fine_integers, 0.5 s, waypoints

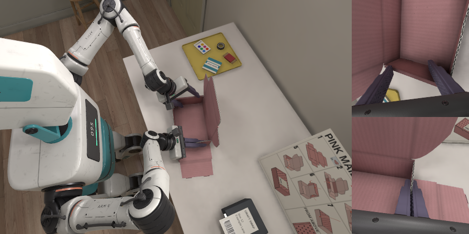R 527 -72 19, 80 -6 -59, -8 -100 -1, 2. L 512 133 57, 49 4 -87, -86 -13 -50, 81. Base. Camera 401 -265 863, 4 38 -93, 98 -20 -4
52679,-7211,1928,27776,-1194,14086,242,51177,13291,5654,-20557,17908,-5072,8147,0,0,0

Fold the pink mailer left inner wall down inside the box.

52694,-7938,338,27872,-1330,13533,410,51093,14339,3162,-20518,18138,-4309,7988,-4,1,-2
